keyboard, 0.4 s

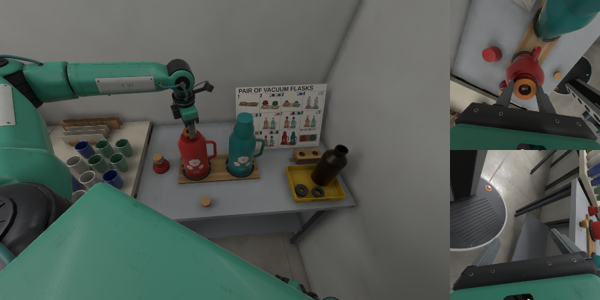R 130 741 43, -68 68 29, -44 -69 58, 110. L -127 482 497, -1 100 0, 42 0 -91, 47. Base. Head 27 50. Camera 735, 0 77 64, 100 0 0

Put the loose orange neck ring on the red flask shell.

L> d1 f2 w1 x10
